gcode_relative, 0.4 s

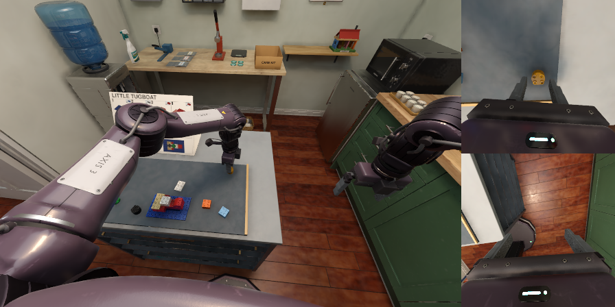R 439 -336 205, 0 0 -100, 0 -100 0, 110. L 597 87 54, 0 0 -100, 100 -6 0, 45. Base. Camera 135 10 667, 66 11 -75, 16 -99 0

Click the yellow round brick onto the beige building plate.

T2 G91 G1 X-0.1 Y1.0 Z-14.2 A0.1 B0.1 C7.0 S45.4
